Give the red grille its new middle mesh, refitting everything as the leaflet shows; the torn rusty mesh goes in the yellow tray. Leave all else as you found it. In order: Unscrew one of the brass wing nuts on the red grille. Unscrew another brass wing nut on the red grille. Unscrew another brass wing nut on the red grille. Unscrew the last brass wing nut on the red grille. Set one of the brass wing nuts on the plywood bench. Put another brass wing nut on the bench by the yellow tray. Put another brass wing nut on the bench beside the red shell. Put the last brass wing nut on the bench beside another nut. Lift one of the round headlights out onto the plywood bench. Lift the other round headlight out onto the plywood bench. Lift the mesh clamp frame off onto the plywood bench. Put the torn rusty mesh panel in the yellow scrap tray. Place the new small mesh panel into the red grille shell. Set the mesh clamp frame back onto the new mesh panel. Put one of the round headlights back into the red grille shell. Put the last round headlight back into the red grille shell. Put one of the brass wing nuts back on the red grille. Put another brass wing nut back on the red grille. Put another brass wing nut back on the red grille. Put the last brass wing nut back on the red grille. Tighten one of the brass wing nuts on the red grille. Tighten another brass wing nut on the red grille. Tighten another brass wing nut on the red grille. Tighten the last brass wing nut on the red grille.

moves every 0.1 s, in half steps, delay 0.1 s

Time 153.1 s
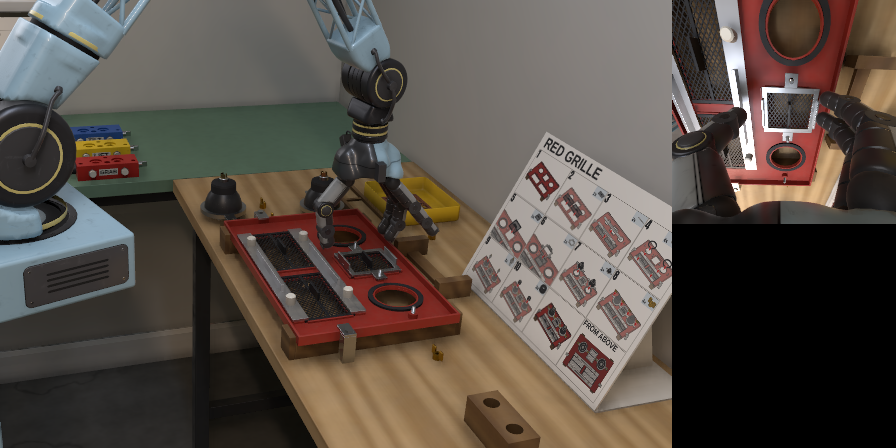C524 R517669619500600500594500533094t500437676i530554678m500554678r470623659e460507579

R426490573500498500500t500499500i500497500m500497500
R426490573t500505500i500492500m500492500r500498502
R426490573t500501500i500499500m500499500r500500499
R428490573t500504500m500502500
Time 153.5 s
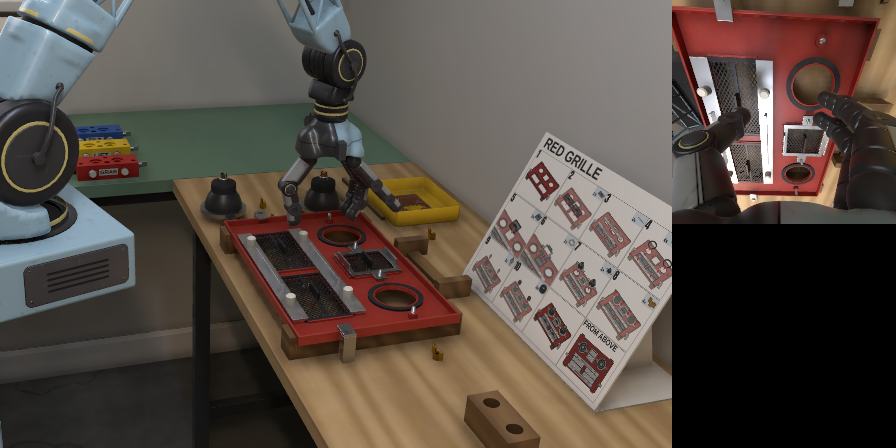C524 R500667635500600500594500534085t500442676i530550678m500550678r470624657e449505586

R429490571r500502498e467498524
R427490571500498500500i500502500m500502500r500503497
R427490571r500503497
R426490573t500501500r500505496
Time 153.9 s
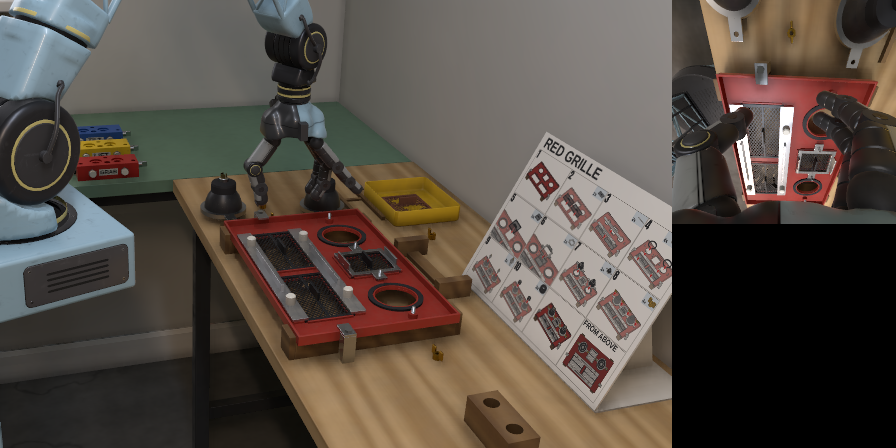C524 R484664650500600500594500534083t500445676i530551678m500551678r470621660e440504592

R429490571
R429490571500498502500r500505496
R429490571
R431490570502498500500
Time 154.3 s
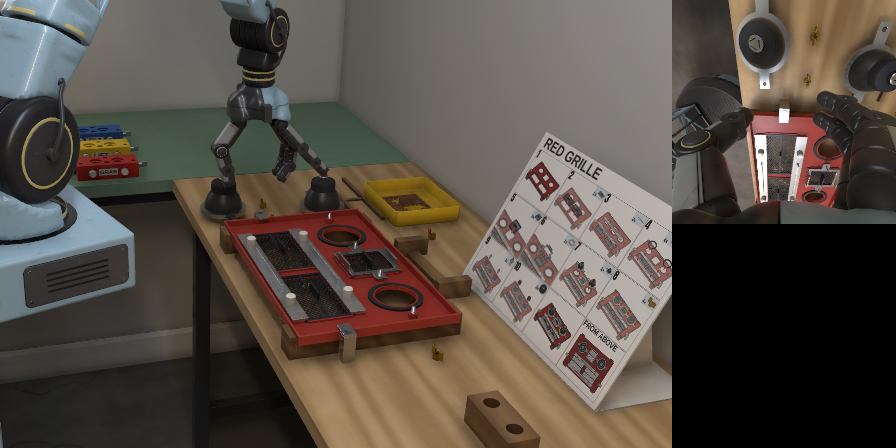C524 R467662665500600499594500535082t500446676i530551678m500551678r470623658e431505599

R442494556
R457500540
R479502522
R495500507
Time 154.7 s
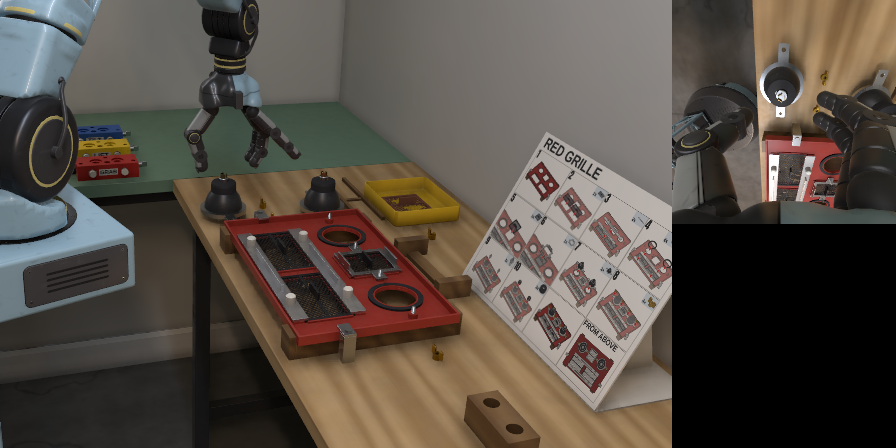C524 R454661677500600500593500536082t500446676i530551678m500551678r470625657e425506604

hold
hold
R498522500
R498544500
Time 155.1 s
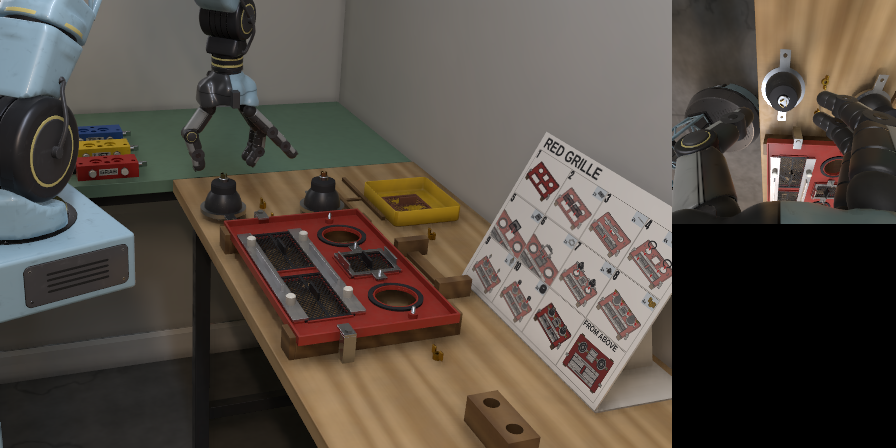C524 R454661678500600500593500536082t500446676i530551678m500551678r470625657e425507605

R500560502
R500564500
R500556500
R500542500
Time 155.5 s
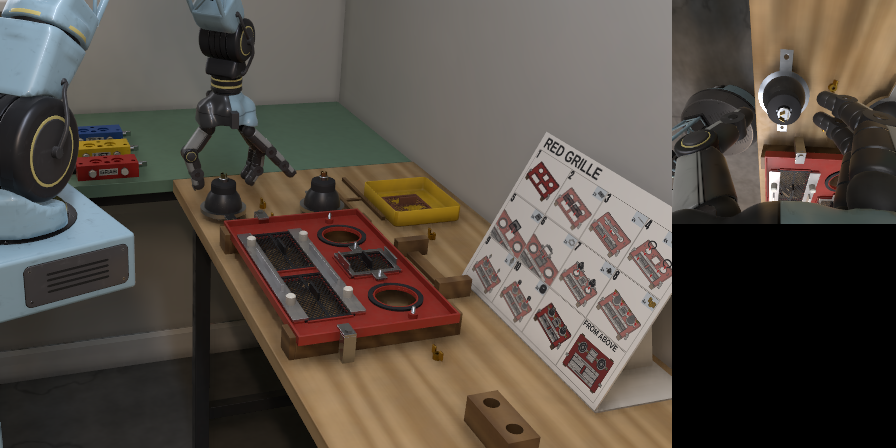C524 R453673678500600500593500536082t500446676i530551678m500551678r470625657e427513611

R500530500
R500522500
R500512500
hold
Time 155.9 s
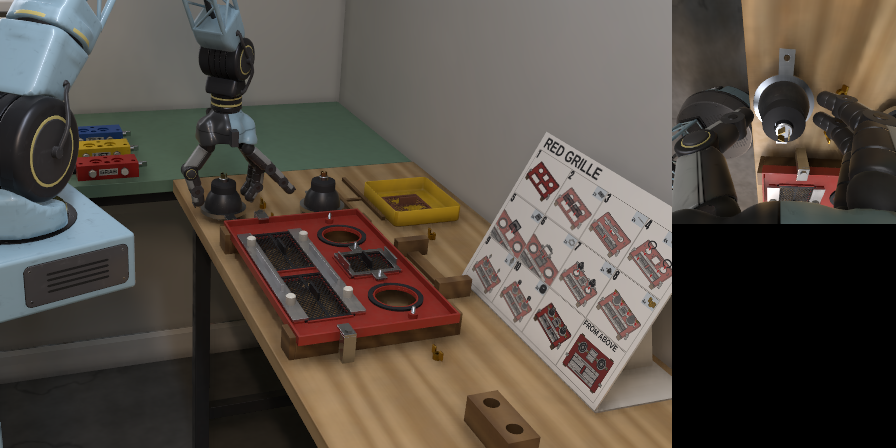C524 R454681678500600500593500536082t500446676i530551678m500551678r470625657e429517615

R500500498
Rt500502500i500498500m500498500
Rt500505500i500495500m500495500
hold
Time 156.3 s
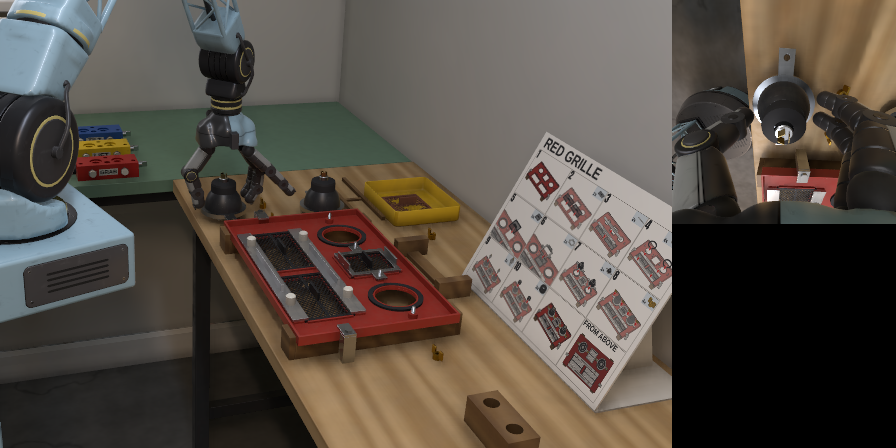C524 R454681678500600500593500536081t500446676i530550678m500551678r470625657e429517615

Rt500505500i500495500m500495500
Rt500505500i500495500m500495500
Rt500505500i500495500m500495500
Rt500505500i500495500m500495500
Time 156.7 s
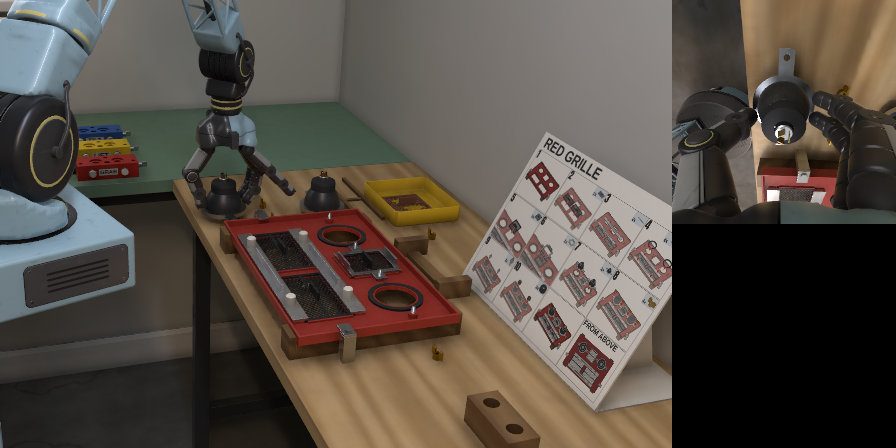C524 R454681678500600500593500536069t500452676i530544678m500544678r470625657e429517615

Rt500505500i500495500m500495500
Rt500501500i500495500m500500501
Ri500495500
Ri500495500
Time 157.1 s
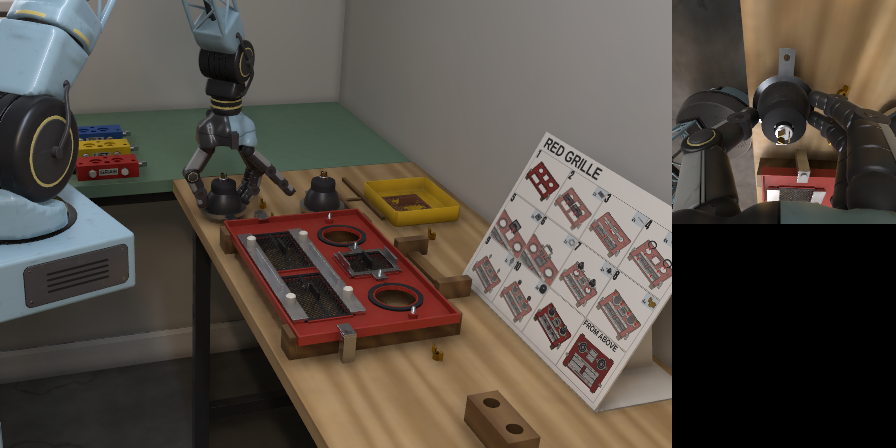C524 R454681678500600500593500536065t500454676i530539678m500543679r470625657e429517615

Ri500495500
Rt500505499i500497499m500495499r500499501
Rt500516497i500489497m500487497r500495504
Rt500527493i500482495m500480495r500493506
Rt500529493i500480495m500478495r500493506
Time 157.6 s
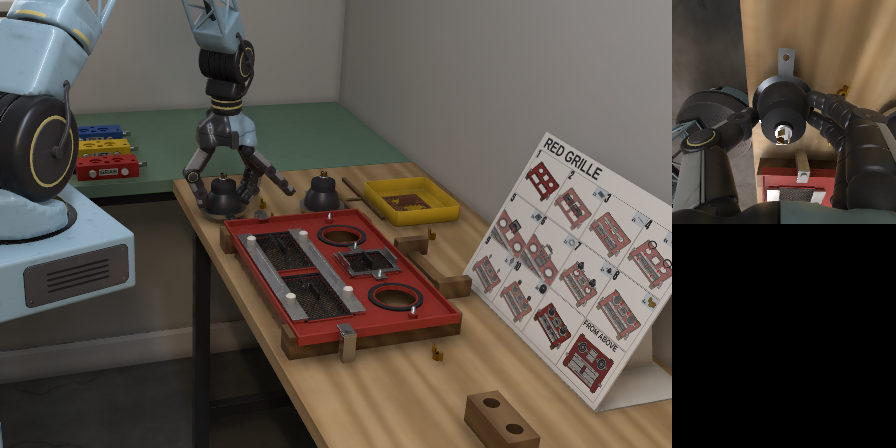C524 R454681678500600500593500536063t500455676i530536678m500541678r470624658e429517615

Rt500529493i500479495m500477495r500492506
Rr500492506
Rr500492506
Rr500492505
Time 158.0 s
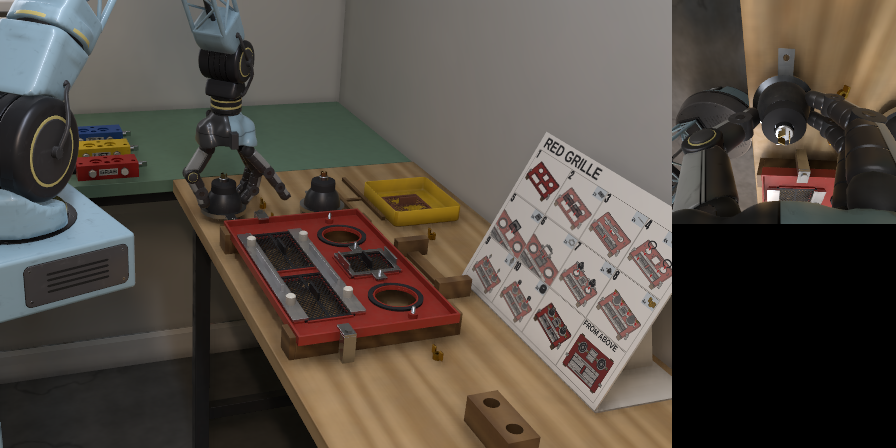C524 R454681678500600500593500536061t500457676i530535678m500541678r470614666e429517615

Rr500492505
R500498500
R500488500r500494504
R500474500
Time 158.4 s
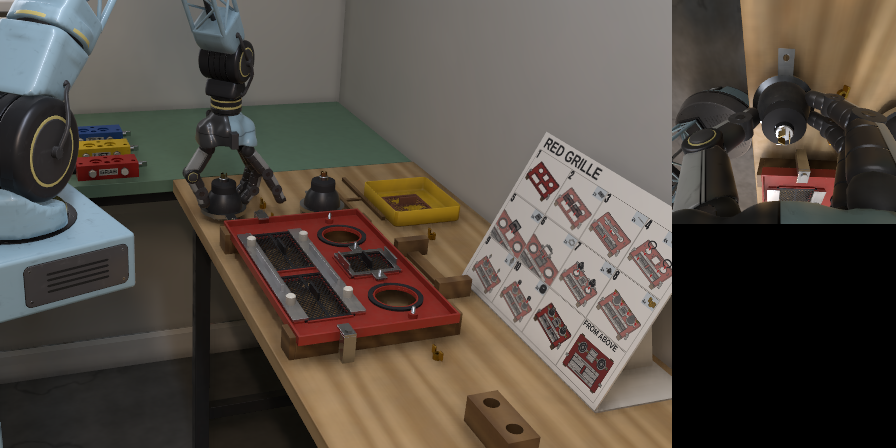C524 R454681678500600500593500536061t500457676i530535678m500541678r470605672e429517615

R500452500
R501434496r500500499
R509428485
R524436472i500479494r500500499
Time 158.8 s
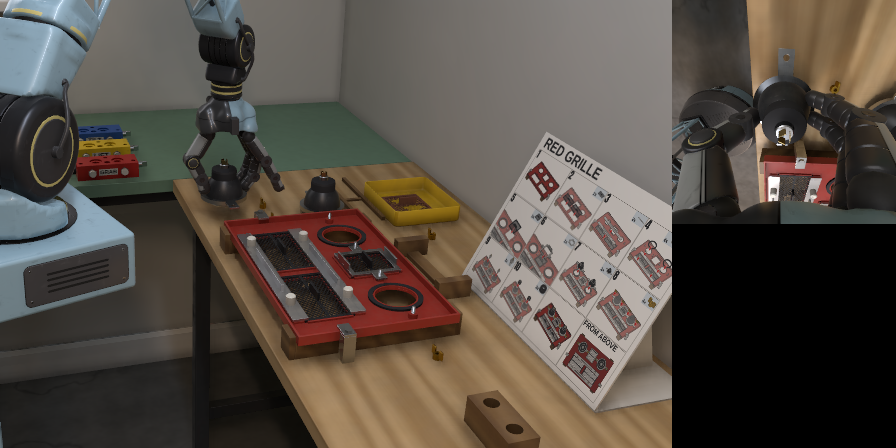C524 R454672678500600500593500536061t500457676i530535678m500541678r470600674e427512610

R543460447r500496502
R560484426r500494503
R567496418
R568498416498502500500
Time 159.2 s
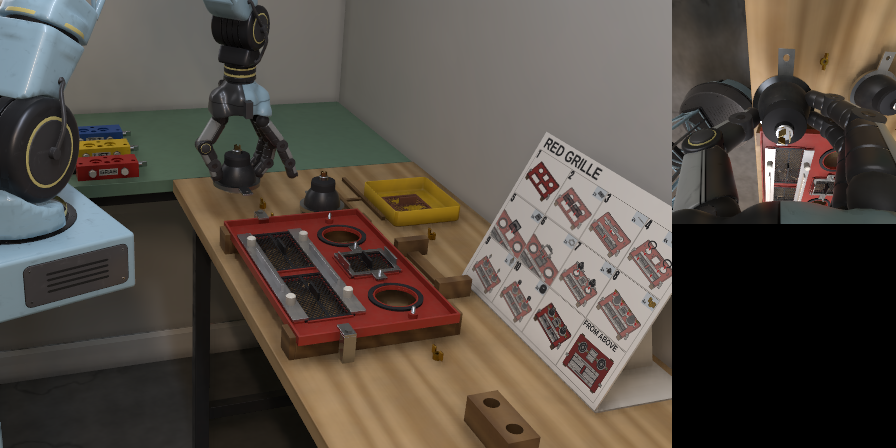C524 R462663668500600500593500536060t500457676i530535678m500541678r470598675e429505600

R566498415
R568498416
R570498416
R568500416
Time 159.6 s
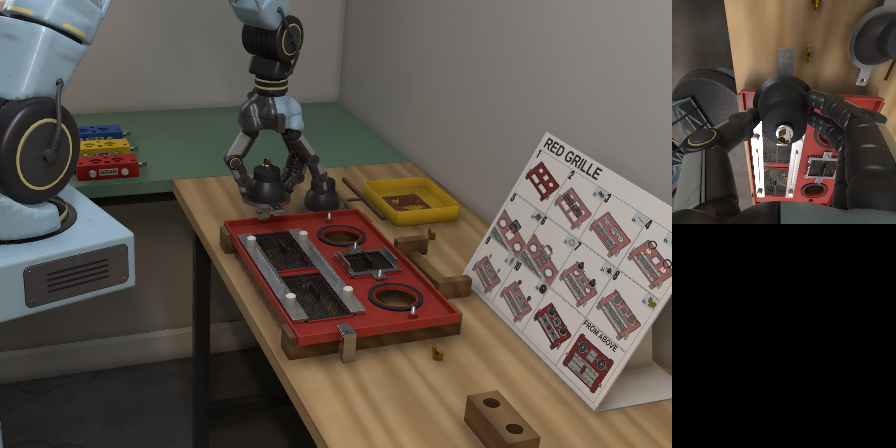C524 R478663650500600500594500535060t500457676i530535678m500541678r470595676e437502591

R565498417
R565498417
R568498416
R568498416
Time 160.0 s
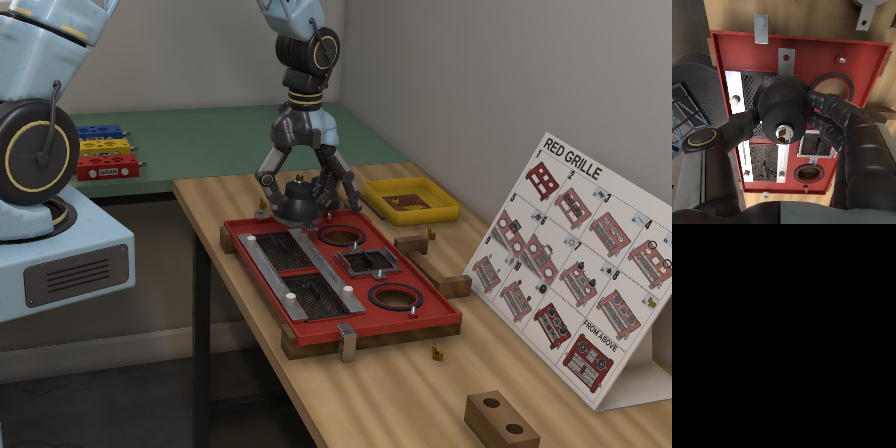C524 R493663632500600500594500535060t500457676i530535678m500541678r470595676e444500583

R567498418
R567498418
R567498418
R566498415
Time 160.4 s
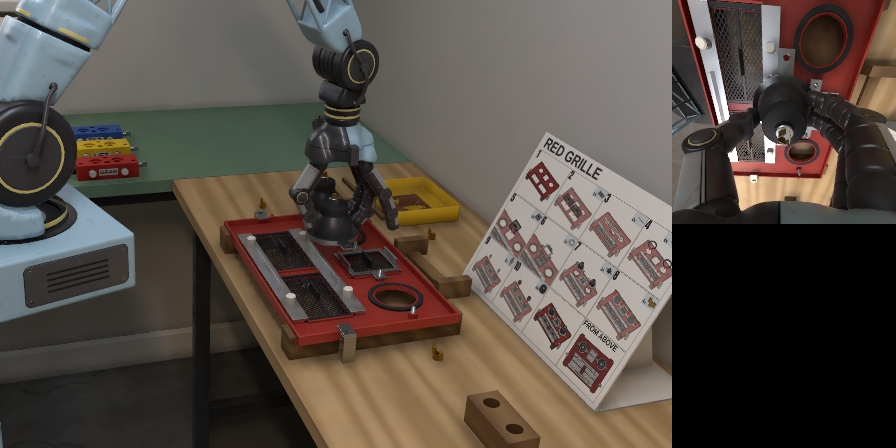C524 R509663614500600500594500535060t500457676i530535678m500541678r470595676e452500574

R566498415
R567498418
R565502417
R560508422
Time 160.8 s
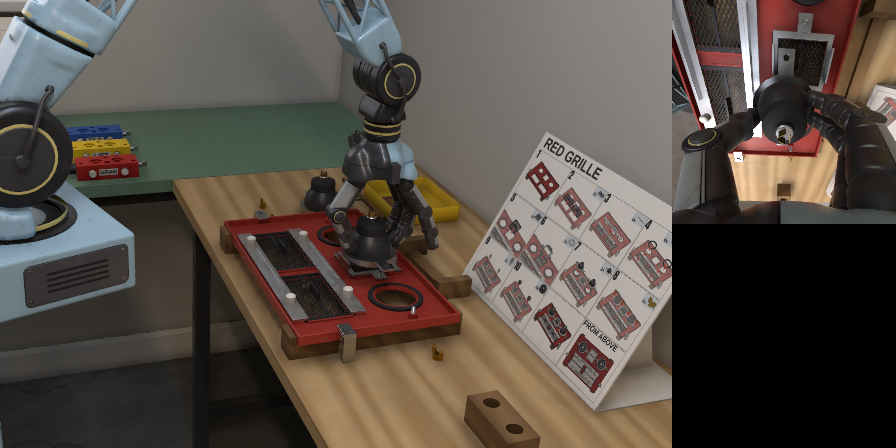C524 R524663596500600500594500535060t500457676i530535678m500541678r470595676e460502565

R541524449
R521534478
R505524495
R500506498
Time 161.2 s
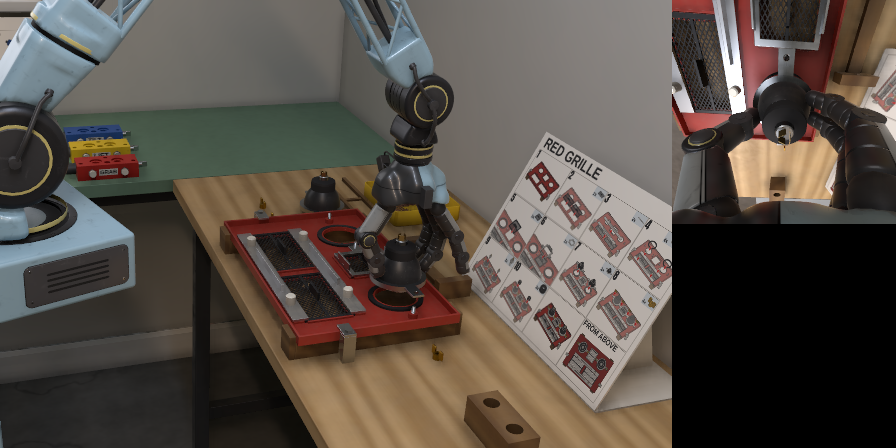C524 R534668585500600500594500535060t500457676i530535678m500541678r470595676e468506561

hold
hold
R498504502500502500500
R496510501
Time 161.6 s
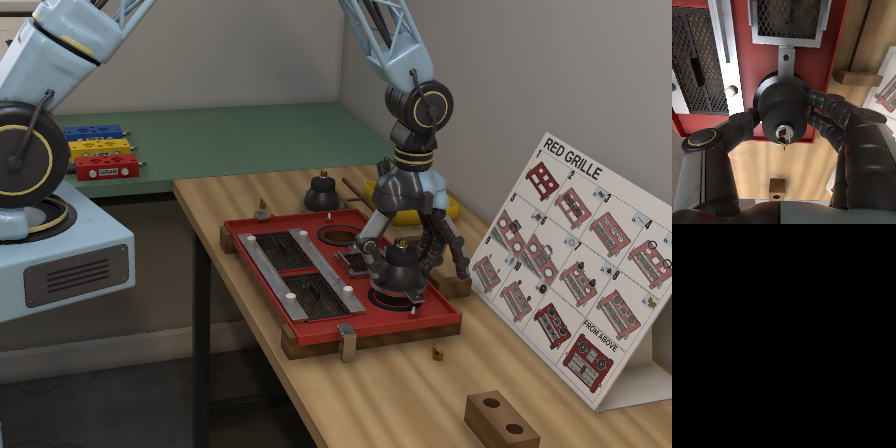C524 R534669585500600500594500535060t500457676i530535678m500541678r470595676e469506561

R498512502500502500500
R500510500
R500510500
R500510500
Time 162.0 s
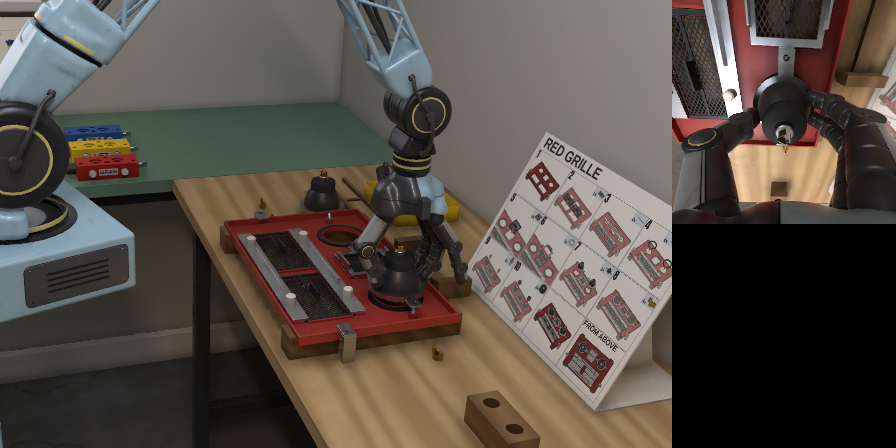C524 R533672585500600500594500534060t500457676i530535678m500541678r470595676e470507562

R500512500
R500512500
R500508500
hold
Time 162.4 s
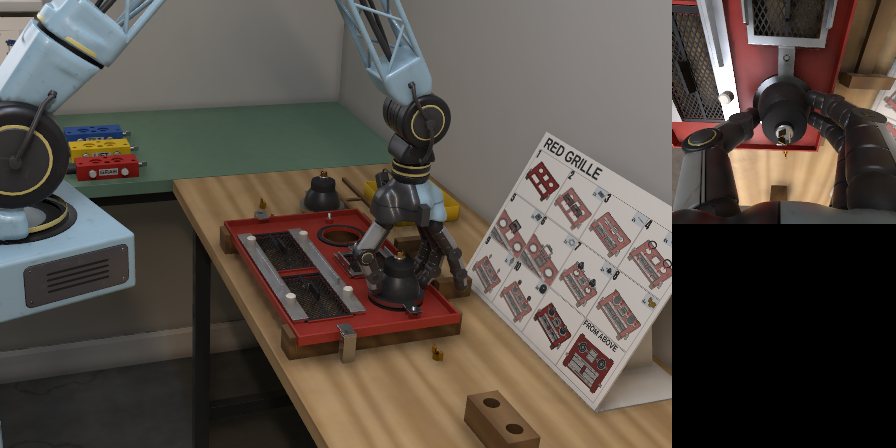C524 R533675585500600500594500534060t500457676i530535678m500541678r470595676e472509563

hold
R498502500t500521495i500484496m500483497
Rt500507499i500494499m500494499
Rt500499500i500501500m500501500
hold
Rt500499500
Ri500501500m500501500
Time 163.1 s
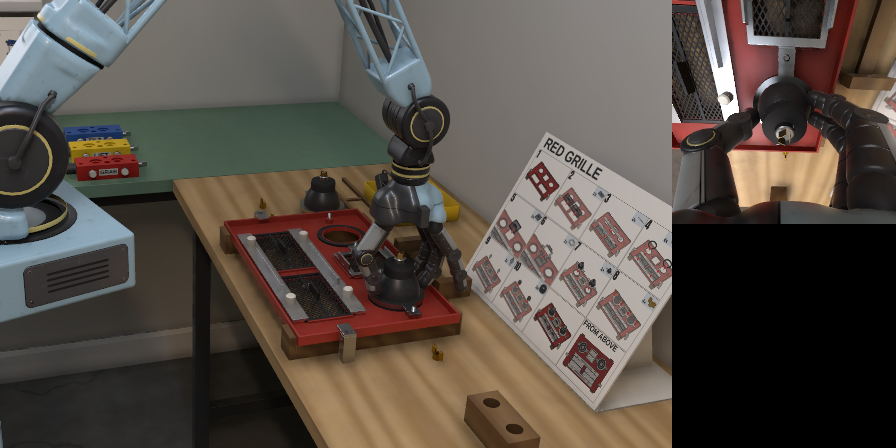C524 R533675585500600500594500534065t500455676i530537678m500543678r470595676e472509563

Rt500497500i500502500m500502500
Rt500493500i500509500m500507500r500510495
Rt500489500i500516500m500510500r500517491
Rt500493500m500507500r500520487
Rt500497500i500506500m500502500r500518487
Rm500499500
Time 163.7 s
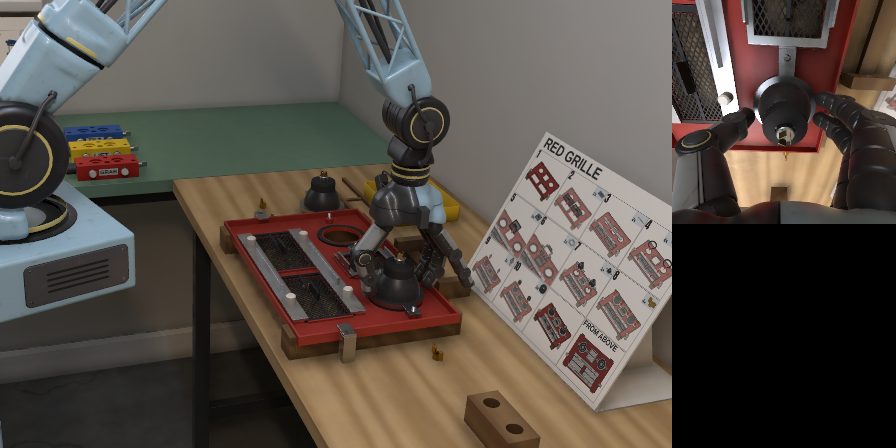C524 R533675585500600500594500534082t500447676i530551678m500552678r470611668e472509563

Rt500501500r500508493
Ri500499500r500504496
Rm500499500
R500498500r500502499
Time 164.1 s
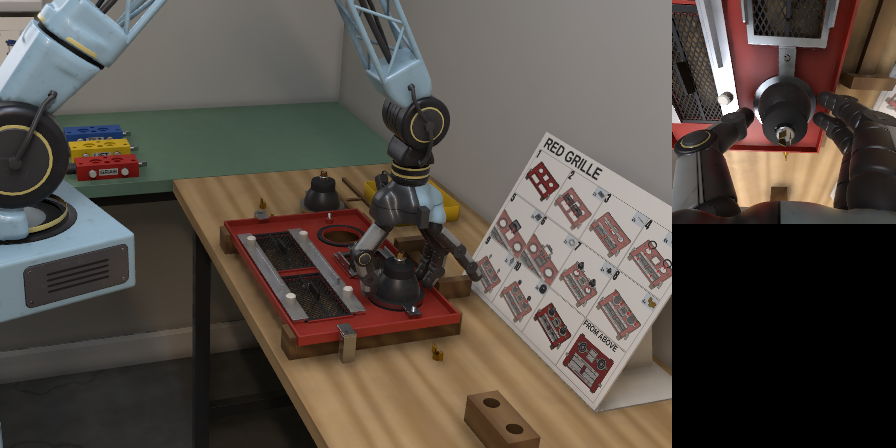C524 R533675585500600500594500534081t500447676i530551678m500551678r470623658e472509563

R500494500
R500474500
R500450500
R500432500
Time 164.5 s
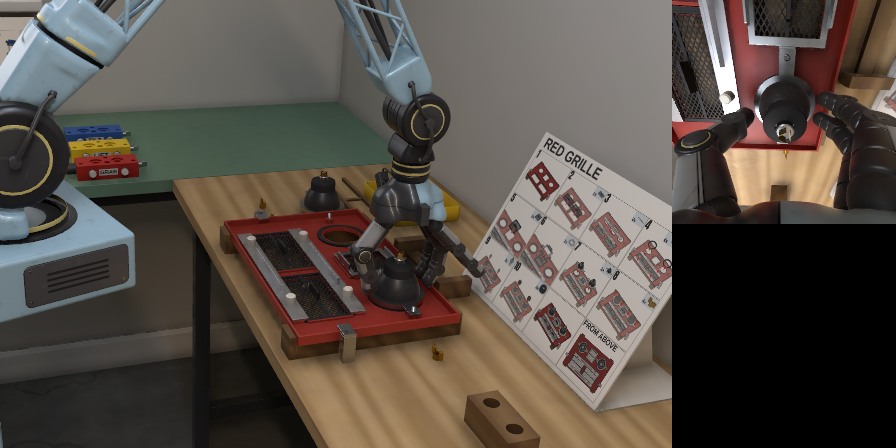C524 R533673585500600500594500534080t500447676i530551678m500551678r470625657e471508562

R499426504t500499500m500501500
R493434527
R485452556
R479478584
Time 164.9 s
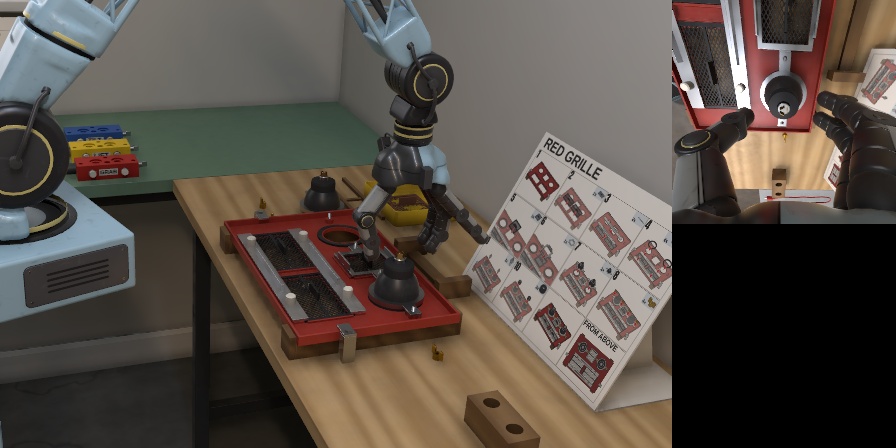C524 R533658587501600500594499534081t500447676i530551678m500551678r470625657e461501560

R477496597500498502500
R473506603
R473508605
R473506605
